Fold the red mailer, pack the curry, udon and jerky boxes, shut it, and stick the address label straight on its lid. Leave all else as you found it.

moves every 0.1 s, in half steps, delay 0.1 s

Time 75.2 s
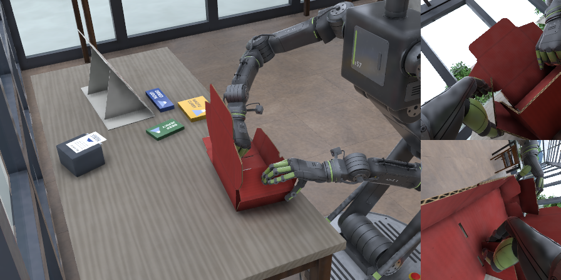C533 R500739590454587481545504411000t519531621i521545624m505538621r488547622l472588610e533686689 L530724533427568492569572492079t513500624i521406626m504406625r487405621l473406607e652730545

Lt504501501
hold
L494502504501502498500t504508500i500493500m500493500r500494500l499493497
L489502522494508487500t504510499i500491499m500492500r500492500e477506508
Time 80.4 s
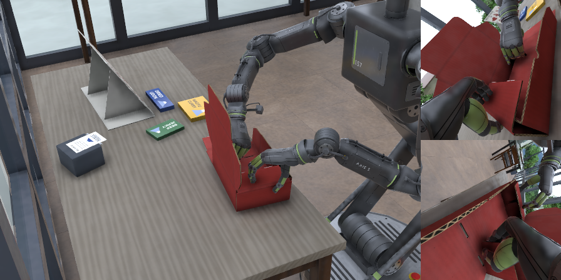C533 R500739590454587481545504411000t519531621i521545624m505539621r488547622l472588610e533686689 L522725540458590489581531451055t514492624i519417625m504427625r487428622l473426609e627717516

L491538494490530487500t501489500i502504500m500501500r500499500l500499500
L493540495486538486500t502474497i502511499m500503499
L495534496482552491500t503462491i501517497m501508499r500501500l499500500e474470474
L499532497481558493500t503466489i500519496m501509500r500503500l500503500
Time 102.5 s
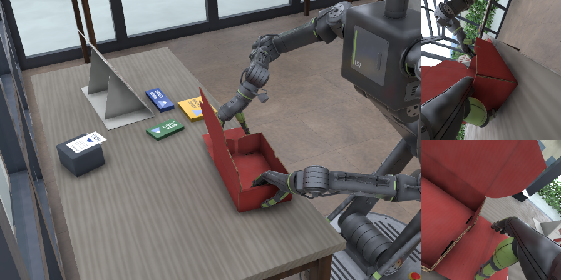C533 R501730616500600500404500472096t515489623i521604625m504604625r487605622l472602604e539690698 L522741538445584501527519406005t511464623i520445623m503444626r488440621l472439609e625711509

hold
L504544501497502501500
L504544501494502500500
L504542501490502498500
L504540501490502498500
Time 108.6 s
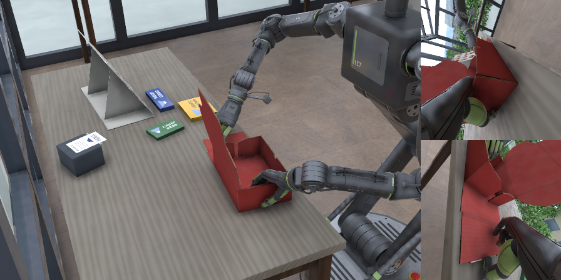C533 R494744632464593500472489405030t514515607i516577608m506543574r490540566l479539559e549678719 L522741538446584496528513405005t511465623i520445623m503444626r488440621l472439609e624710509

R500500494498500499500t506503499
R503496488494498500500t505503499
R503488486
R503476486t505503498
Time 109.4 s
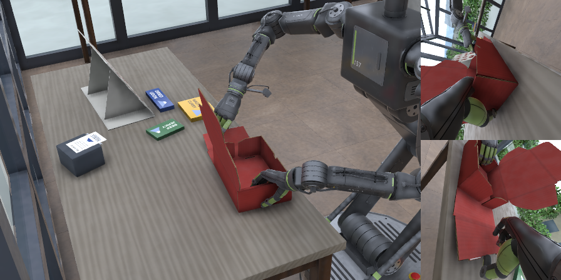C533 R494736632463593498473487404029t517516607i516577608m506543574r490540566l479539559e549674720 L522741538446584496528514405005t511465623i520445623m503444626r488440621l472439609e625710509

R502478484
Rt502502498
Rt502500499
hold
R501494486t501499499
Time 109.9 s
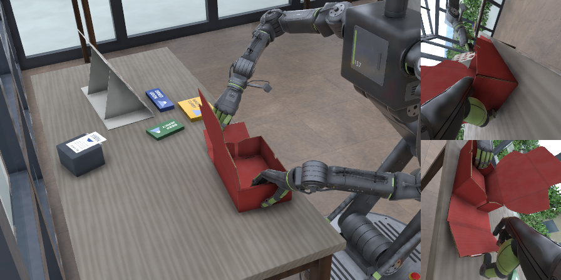C533 R494732631463593498473487404027t518519606i516577608m506543574r490540566l479539559e549673721 L522741538446584496528513405005t511465623i520445623m503444626r488440621l472439609e624710509

R503478475
R505466470t501499499
R505464472
R504470469t500499500
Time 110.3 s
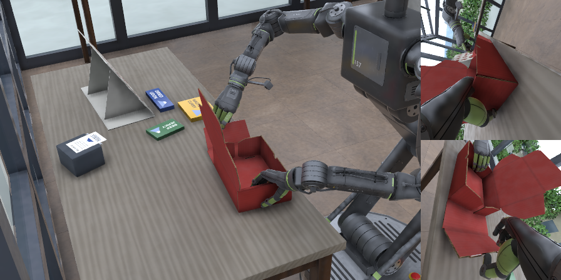C533 R495727627463593498473487404027t517518606i516577608m506543574r490540566l479539559e548673720 L522741538446584496528514405005t511465623i520445623m503444626r488440621l472439609e624710509

R503476460t500498500
R505482450
R507486445
R510490442t500500499
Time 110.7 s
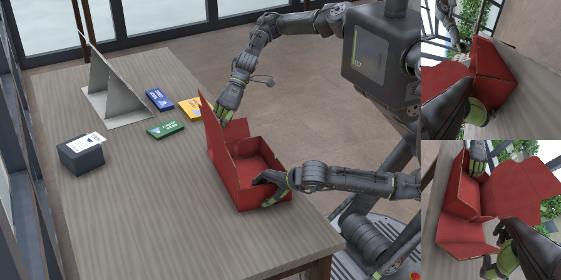C533 R497722620464593497473487405029t517516607i516577608m506543574r490540566l479539559e544674716 L522741538447584496528513405005t511465623i520445623m503444626r488440621l472439609e624710509

R512492442
R512494442
R512496442t499500499
R511500446
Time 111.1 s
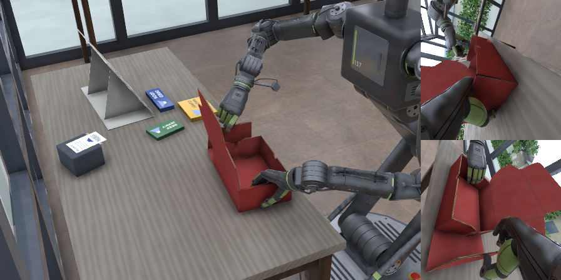C533 R500720608464593497473487405029t517516607i516577608m506543574r490540566l479539559e539678708 L522741538446584496528513405005t511465623i520445623m503444626r488440621l472439609e624710509

R510506454e482512463
R504500474
R494484509
R488468541498504499500t500499500
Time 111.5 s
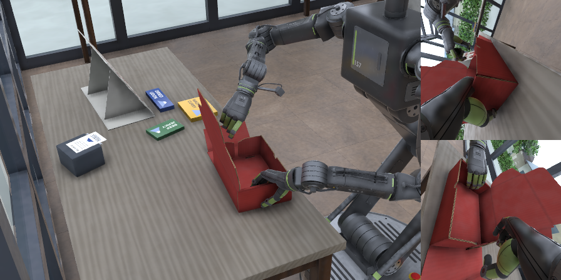C533 R501720601464593497473487405028t516517607i516577608m506543574r490540566l479539559e536681700 L522741538446584496528514405005t511465623i520445623m503444626r488440621l472439609e624710509

R485460565494510500500
R486464572486520503500
R491480561476534506500
R496492548467544506500
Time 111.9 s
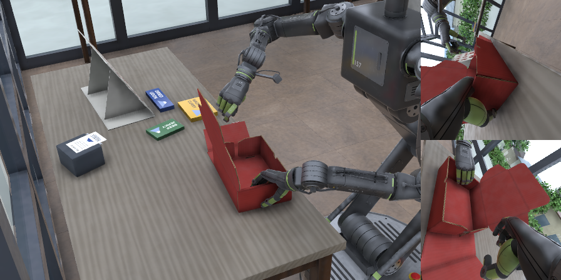C533 R499712615461592494463479410029t516516607i516577608m506543574r490540566l479539559e541675712 L522741538446584496528514405005t511465623i520445623m503444626r488440621l472439609e624710509

R498498544465550506500
R499500545467550506500
R499502545465550508500
R499504545465548508500
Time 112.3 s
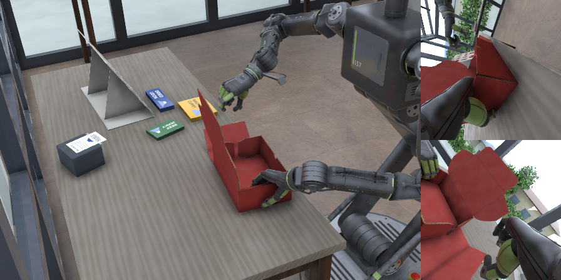C533 R499711625453587486436456437029t516516607i516577608m506543574r490540566l479539559e552678722 L522741538446584496528514405005t511465623i520445623m503444626r488440621l472439609e624710509

R499506545467548508500e529518514
R499504540469546507500e521520506
R498504532474538507500e515522500
R496502520481526503500
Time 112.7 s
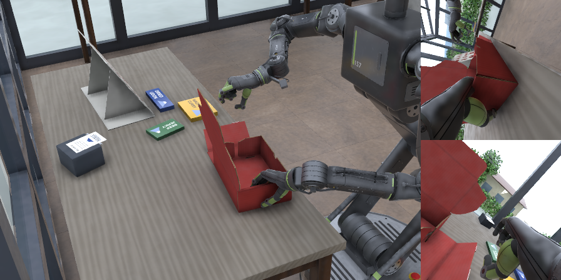C533 R499712635443580482424440474029t516516607i516577608m506543574r490540566l479539559e559681725 L522741538446584496528514405005t511465623i520445623m503444626r488440621l472439609e624710509

R497502507491514501500
hold
hold
hold
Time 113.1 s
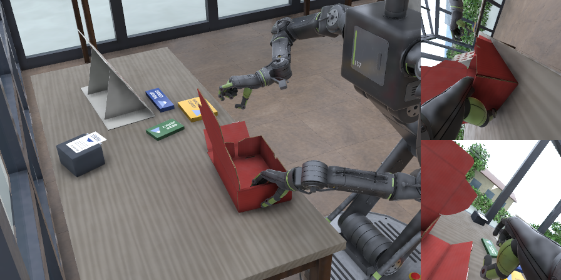C533 R499712637440578482423438485029t516516607i516577608m506543574r490540566l479539559e560684725 L522741538446584496528514405005t511465623i520445623m503444626r488440621l472439609e624710509

hold
hold
R494502498
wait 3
Rt500500501i500501501
Rt501496507i500506509m500501509r500499503l500500501
Rt504488514i501517516m499509529r499500521l501497511
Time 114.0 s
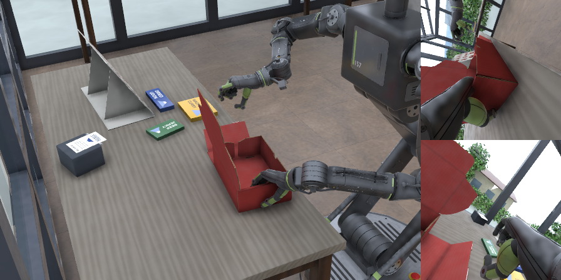C533 R499712637440578483423438485029t516516607i516577608m506543574r490540566l479539559e560684725 L522741538446584496528514405005t511465623i520445623m503444626r488440621l472439609e624710509

Rt500479515i502523514m498536546r497523548l499507536
Rt497478509i505519506m498558538r496555550l495537546
Rt497485502i504508500m499550518r498565528l491565528
Ri503503499r500541506l494554505
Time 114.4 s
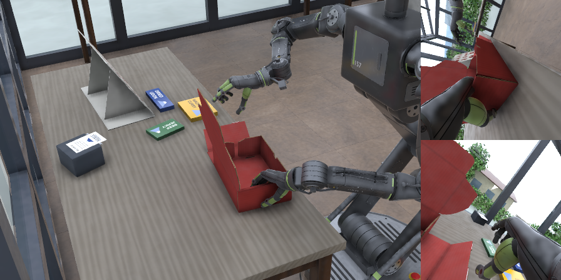C533 R499712637440578483423438485080t516495624i518603625m504578623r487563616l478548598e560684725 L522741538446584496528514405005t511465623i520445623m503444626r488440621l472439609e624710509

Rt500497499m500510499r501517498l499524495
Rr500505499l501508496
hold
Rr500501500l500503499
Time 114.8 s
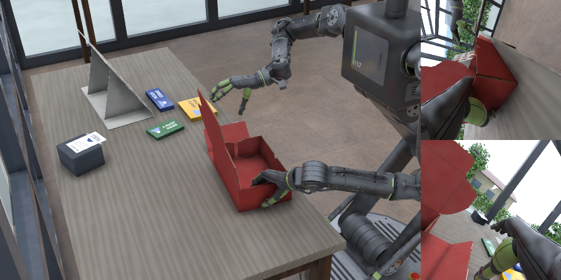C533 R499712637440578483423438485096t515488623i521602625m504606625r487606622l473601604e560684725 L522741538446584496528514405005t511465623i520445623m503444626r488440621l472439609e624710509

Rl499502499
hold
hold
hold
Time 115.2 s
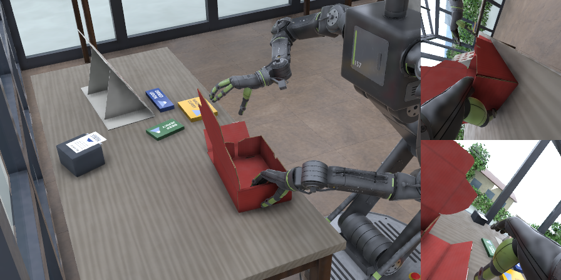C533 R499712637440578483423438485096t515488623i521603625m504606625r487607622l472603603e560684725 L522741538446584496528514405005t511465623i520445623m503444626r488440621l472439609e624710509

R491552501491490479500t500506501i500499500m500496500r500496500l500497502
R485602505479480460500t500510501i500492500m500488500r500488500l500496502
R488610504470480456500t500510501l500496502
R491590494463484462500i500499499m500495500r500496500
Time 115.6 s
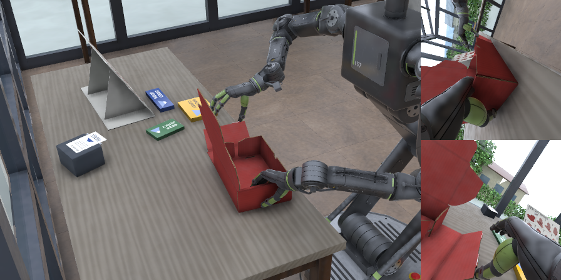C533 R498726638457585470414451483086t515496624i521596626m504598625r487598622l472599605e562681727 L522741538446584496528513405005t511465623i520445623m503444626r488440621l472439609e624710509

R500554474466490472500t500503500r500498500l500498501
R508524454471496480500t500501500i500499500m500499500r500499500l500497501
R513508445480502492500
R514500448486506503500i500497500l500499501e503544477
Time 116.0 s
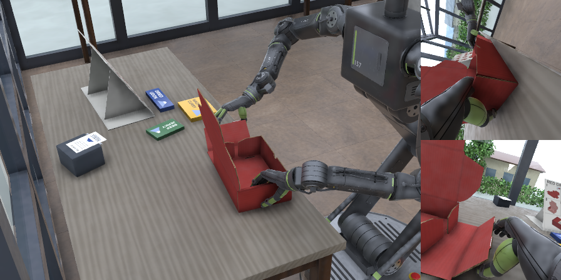C533 R499736630476582448408464487081t515500624i521595625m504595625r487595622l472596606e563685727 L522741538446584496528513405005t511465623i520445623m503444626r488440621l472439609e624710509

R513490456494510510500
R512480464502512512500i501499500
R510464465514502514500
R510448459525492518500
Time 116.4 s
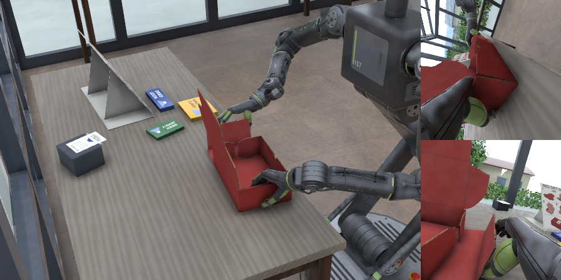C533 R502732623466578448410457494079t511500624i521594625m504594625r487595622l472596607e564694722 L522741539446584496528513405005t511465623i520445623m503444626r488440621l472439609e624710509

R512446449533486520500t506499501
R515450441535486520500t508500501
R510468454526486515500t511500501i500501500
R504488474516488508500t513501501
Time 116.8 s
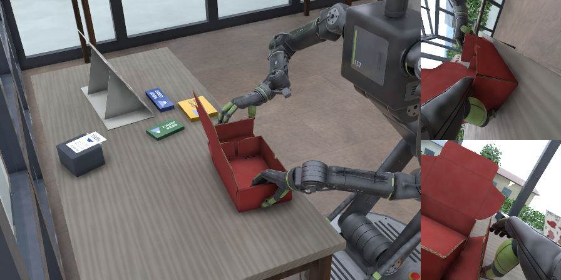C533 R504721614459583463418448475080t507498623i521593625m504594625r487595622l472596607e557695715 L522741538446584496528513405005t511465623i520445623m503444626r488440621l472439609e624710509

R496508505501486503500t514501501
R490524530487486499500t514502501
R487544544474494496500t512501501
R488558541465504490500e549500534
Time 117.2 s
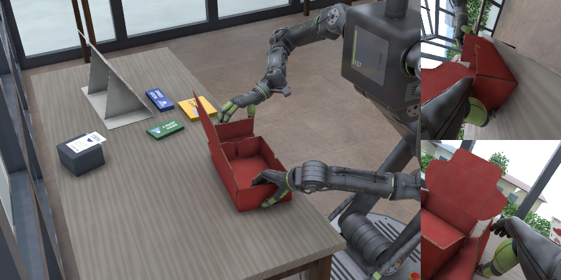C533 R504723618461582458422446469080t518500624i521595625m504594625r487595622l472596607e557691719 L522741538446584496528513405005t511465623i520445623m503444626r488440621l472439609e624710509

R494558521466512482500t504500500
R499546497471518480500t502500500i500499500
R506520481481514493500t502499500
R511498468493508508500
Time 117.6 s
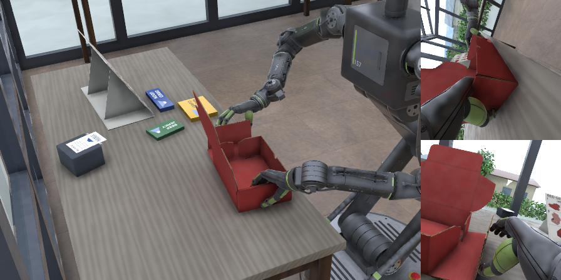C533 R502733622464574444415449488079t513501624i521594625m504594625r487595622l472596607e565694722 L522741538446584496528513405005t511465623i520445623m503444626r488440621l472439609e624710509

R515480461503502520500t511498500
R518470455512498529500t516499501
R522466449527492536500t520499501
R525468441536488540500t523500501
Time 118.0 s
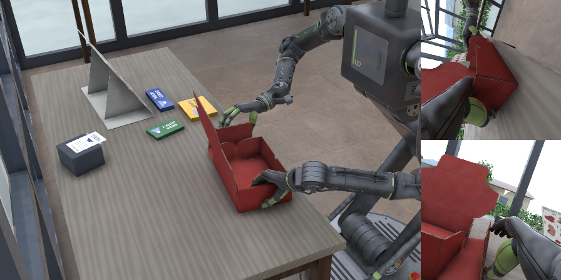C533 R505727617451571449425436483080t503499623i521594625m504594625r487595622l472596607e567699719 L522741538447584496528513405006t511466624i520445623m503445626r488440621l472439609e624710509

R525474437542492540500t526501501e476534452
R521484442542500536500t528502501e478540442 Ll500501500
R515496457524502520500t530502501e488534454 Lt506486496
R506506474506502507500t532503501
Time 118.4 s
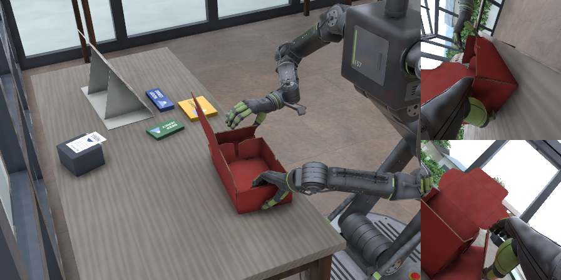C533 R509721609433568470445428458081t504498623i521594625m504594625r487595622l472596607e562703712 L522742537447585496528513405006t510467624i520446623m503447626r488440621l472440609e624710509

Rt533503501 L504538510l500501500
R501512486t533504501
Rt533504500
Rt533504500 L504540510l500501500
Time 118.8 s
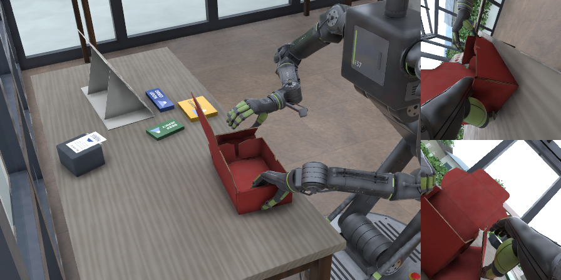C533 R509720609432568473446428456080t507499624i521594625m504594625r487595622l472596607e561705710 L522742537447585496528513405006t510468624i520446623m503447625r488440621l472441609e624710508

hold
hold
R496514488492502493500 Ll500501500
R472508510491512473500
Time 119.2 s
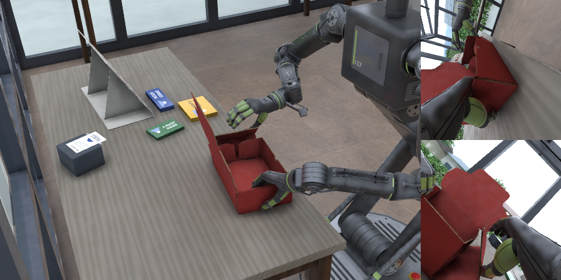C533 R509720609432569473446429456079t509501624i521594625m504594625r487595622l472596607e561704710 L522742537447585496528513405006t510468624i520446623m503447625r488440621l472441609e624710509

R452504535486522454500
R454514540471522450500 Ll500501500
R467528539458520455500t515503499
R478548539452510468500t507504499
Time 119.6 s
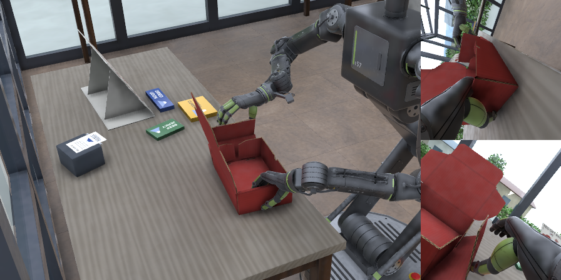C533 R502722616453583469422445472080t531499624i521594625m504594625r487595622l472596607e558699713 L522742537447585496529513405006t510468624i520446623m503448625r488440621l472442609e624710508

R486560535454500480500t502503500 Ll500501500
R501556520464498488500t499502500e544504526
R511540500475500492500t497500500e535520505
R512516485486502503500t496499500e527532491 Ll501502499
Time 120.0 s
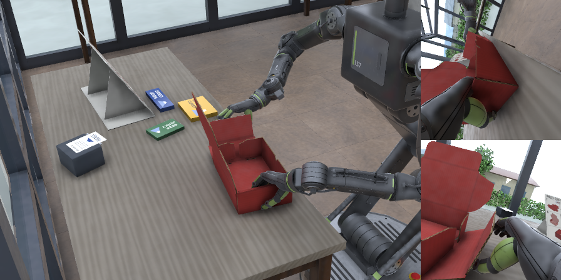C533 R502732621464576446414450488077t532502624i521594625m504594625r487595622l472596607e566697721 L522742537447585496528513405006t510468624i520446623m503447625r488440621l472443610e624710508

R513494479495502513500t495498501
R513476473506500524500t494498501
R515468467516498530500t493498500 Ll500501500
R517464462528492537500t492499500
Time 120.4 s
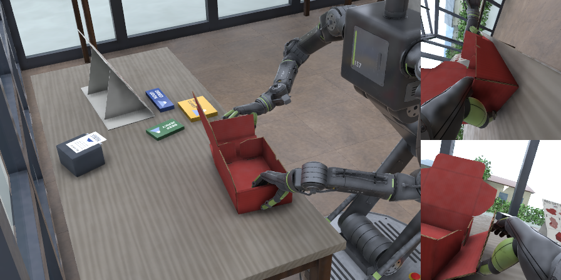C533 R505730617455571445421440488079t525500625i521594625m504594625r487595622l472596607e571703719 L522742537447585496528513405006t510468624i520446623m503447625r488440621l472443609e624710508

R519464458540488540500t494499500
R520472454547492540500t495499500i501500500
R517480457546498536500t497499500e473522455
R511488472531500521500t498500500
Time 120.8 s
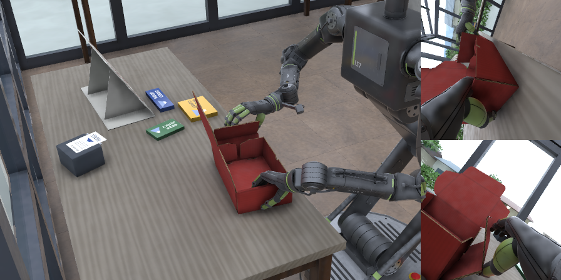C533 R509723609437569463441428465081t516499625i521594625m504594625r487595622l472596607e568707713 L522742537447585496528513405006t510468624i520446623m503447625r488440621l472442610e624710509

R502498490512500507500t499500500
R499502497
hold
R497502497500500500500t501504500i500493500m500494500r500494500l500497501
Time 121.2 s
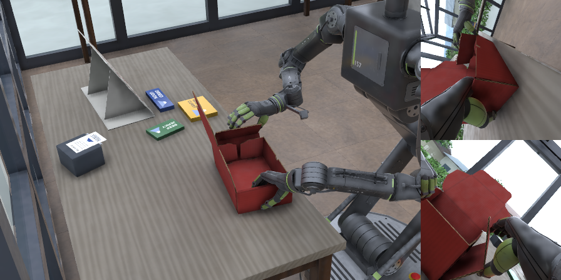C533 R510721607433568470445428458081t514498625i521594625m504594625r487595622l472596607e565709708 L522742537447585496528513405006t510468624i520446623m503447625r488440621l472442610e624710509

R495500481504496501500t501510500i500487500m500488500r500488500l500491502
R495498464507490503500t501511500i500487500m500488500r500488500l500490502
R494500461509484504500t501511500i500487500m500488500r500488500l500485501
R494500467509480504500t501510500i500488500m500488500r500488500l500487500
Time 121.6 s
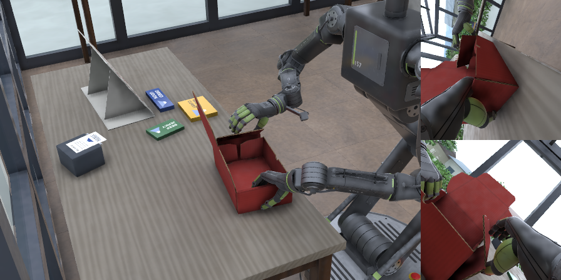C533 R509721602433568469449428453060t514507624i521582625m504582625r487583622l472585609e563710706 L522742537447585496528513405006t510468624i520446623m503447625r488440621l472442610e624710509

R493502474510480502500t501504500i500495500m500495500r500495500l500495500
R490502477511480500500t501496500i500495500m500495500r500495500l500497500
R486506481516480493500t502506500m500498500
R484508487522480487500t502521497i500490498m500495499
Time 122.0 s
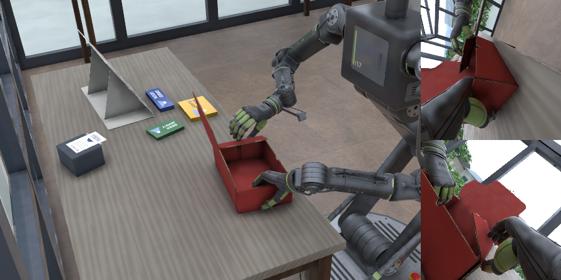C533 R508721596437570465458432440049t514510625i521574625m504573625r487573622l472575609e558707705 L522742537447585496528513405006t510468624i520446623m503447625r488440621l472442610e624710509

R484510492527478487500t503535492i500484496m500492498r500496500l500496500
R484510492527476487500t504534490i500483495m500492497
R486510492525474486500t505526492i500484496m500491498r500496500l500495500
R486512492525474486500t505514497i500490499m500494500r500492500l501492500
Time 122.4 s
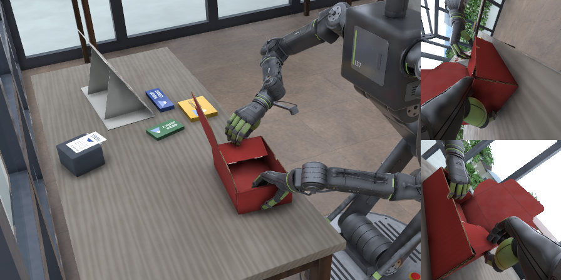C533 R506724596450581471464450422020t512530622i521563623m504565623r487569622l472571609e547696705 L522742537447585496528513405006t510468624i520447623m503447625r488440621l472443609e624710508

R488512493525478491500t505506499i500496500m500497501
R487520495526482493500t503502500i500500501m500500502
R486526497524484494500t501498501i500503501m500503503
R486528499521484495500
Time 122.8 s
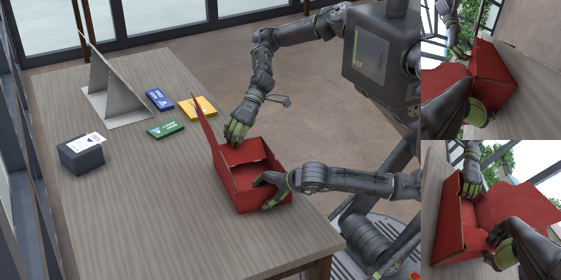C533 R505724595458588478476466409020t515527623i521561624m504562623r487562622l473564609e539684703 L522742537447585496528513405006t510468624i520447623m503447625r488440621l472443609e624710509

R486530503521482495500t501499501i500503501
R487530506519480495500t501498501r500499500
R491528507515488495500t500498500i500502500
R493524508t500497500i500502500m500499500r500499500
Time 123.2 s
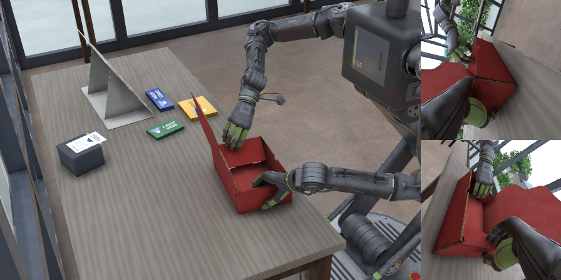C533 R504726594461590483490477403026t515524624i521564625m504566625r487563622l473564609e534676700 L522742537447585496528513405006t510468624i520447623m503447625r488440621l472443609e624710509

Rt500499500i500508501m500506500r500509499l500510500
Ri500509501m501507500r501510499
Rm501505500r501509499
Ri500503500
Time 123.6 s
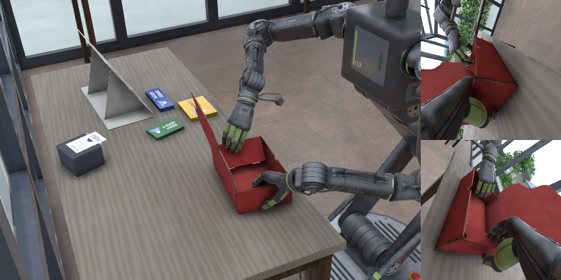C533 R503727594462591484490479403036t515522624i521573626m504574625r488572621l473572609e533675699 L522742537447585496528513405006t510468624i520447623m503447625r488440621l472443609e624710509

R497510503501500498500r500500501
Rm500498500r499498501
Ri500499500m500497500
R498500499500500500500i500498500m500496500
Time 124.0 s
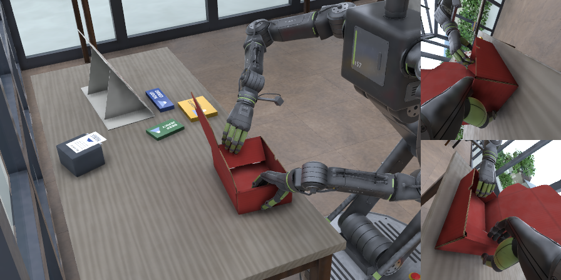C533 R503727595462591484490479403038t515522624i521575626m504575625r487573622l473573609e533675700 L522742537447585496528513405006t510468624i520447623m503447625r488440621l472443609e624710509

Ri500497500m500495500r500499500
hold
R497506503i500497500m500495500
Ri501497500m500495500
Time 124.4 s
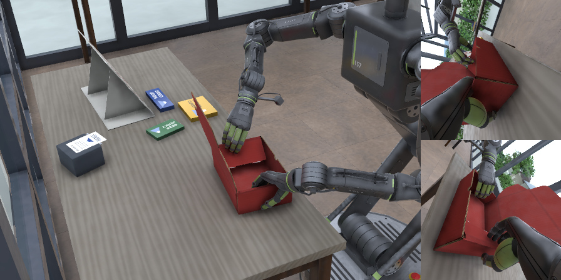C533 R504727594462591483491478403036t515522624i521573626m504574626r487572622l473573609e533675700 L522742537447585496528513405006t510468624i520447623m503447625r488440621l472443609e624710509

Ri501497499m500494499
Ri500497499
R499510504503496499500t500504500m500496499r500495500l500495500
R505524509511476500500i499500500m500498499
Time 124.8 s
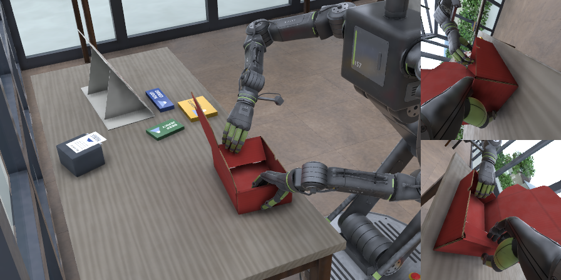C533 R504727594462591483491478403035t515523624i522572625m504573626r487572622l473573609e533675700 L522742537447585496528513405006t510468624i520447623m503447625r488440621l472443609e624710509

R513540511517456500500t500504500r500495500l500495500
R508544512516454498500t500504500r500499500l500495500
R500540511513462494500t500504500i501500500m500499500l500495500e482464476
R494536509509478488500t500504500l500495500e492502482
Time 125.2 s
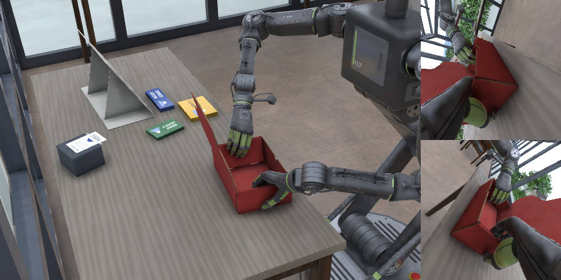C533 R506733595467592481519487403029t515528624i521573625m504572625r487569622l473566609e530666697 L522742537447585496528513405006t510468624i520447623m503447625r488440621l472443609e624710509

R496534505506490485500t500503500l500501500e499526487
R497524503504498489500t500503500l500501500e499518491
R498514506t499503500i499500500
R499506508t499503500l500499500
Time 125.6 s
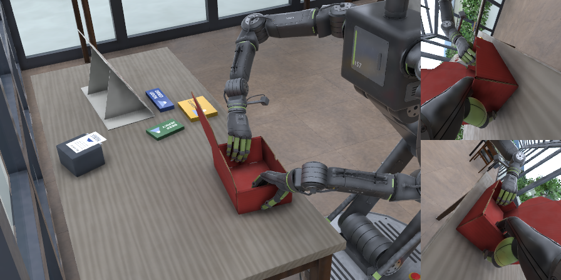C533 R505737595475595481526488404026t515532624i522573625m504572625r487570622l472567609e529667694 L522742537447585496528513405006t510468624i520447623m503447625r488440621l472443609e624710509

R499504508505500498500t501510497i499494499m500496499r501497499l500502500
R498502506t503522491i500486497m500492497r501494498
R497500503t504532484i500479494m500488496r501493498
R499498504t504530486
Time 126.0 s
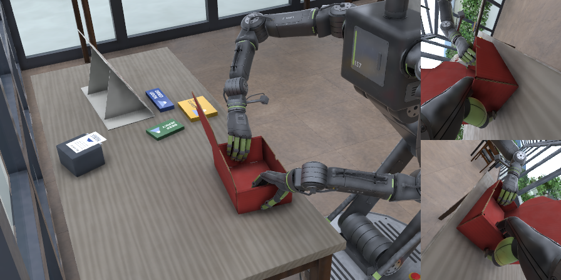C533 R506736596475595483526490404021t516536623i521572625m504572625r487570622l472569609e529667694 L522742537447585496528513405006t510468624i520447623m503447625r488440621l472443609e624710509

R499496502502502501500t503529486m500488497l500498500
R497494501i499481495
R497494501l500499500
R497494501t503530485r500495499l500499500
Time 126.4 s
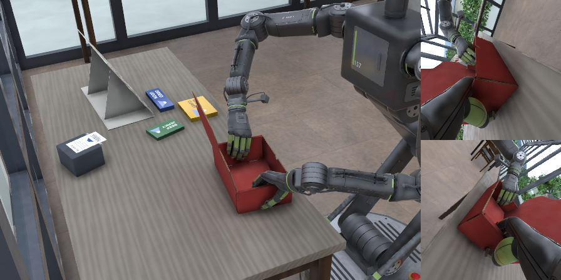C533 R506735596475595484526491404016t516537623i521569625m504569625r488568621l472567610e528666694 L522742537447585497528513405006t510468624i520446623m503447625r488440621l472443609e624710509

R498492499
R498492499m501491497r500495499l500498499
R498492499
hold
